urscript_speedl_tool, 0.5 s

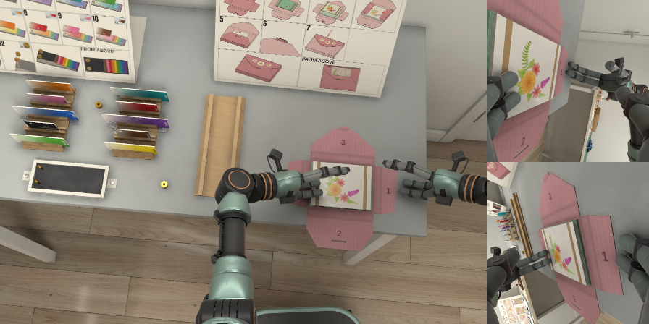R 362 1246 357, -75 57 33, 53 82 -22, 101, tips 0 -60 145, 12 59 146, -12 58 147. L 198 1230 343, 90 38 20, 37 -92 8, 101, tips 0 60 145, 12 -58 147, -12 -58 147. Base. Camera 1308, 0 95 30, 100 0 0

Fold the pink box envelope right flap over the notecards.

speedl(in_tool([-0.002, 0.005, 0.004, 0.00, 0.00, 0.00]), a=5) # right
rq_move(49) # right
set_thumb([0.000, 0.000, 0.000]) # right
set_index([0.000, 0.000, 0.000]) # right
set_middle([0.000, 0.002, -0.001]) # right
speedl(in_tool([0.001, -0.007, 0.005, 0.00, 0.00, 0.00]), a=5) # left
rq_move(47) # left
set_thumb([0.000, 0.000, 0.000]) # left
set_index([0.000, -0.005, -0.002]) # left
set_middle([0.000, -0.005, -0.002]) # left
set_base([0.000, 0.000, 0.000])
